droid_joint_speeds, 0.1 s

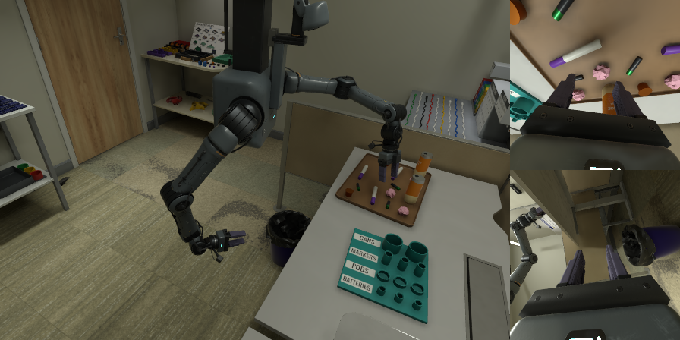R joints -39 24 -49 60 35 66 -71, 32 -144 533, 78 62 -10, -8 -6 -100, 41. L joints 83 32 -89 76 -71 -5 91, 616 168 822, 19 -17 -97, 67 74 0, 70. Torso joints 313. Base. Camera 349 -1094 1581, -23 80 -56, 95 30 4

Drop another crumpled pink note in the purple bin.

[0.00, -0.02, -0.01, -0.01, 0.00, 0.00, -0.01, 0.57, -0.04, -0.26, -0.07, -0.52, 0.10, 0.09, -0.25, 0.26, 0.000, 0.000, 0.000, 0.00]
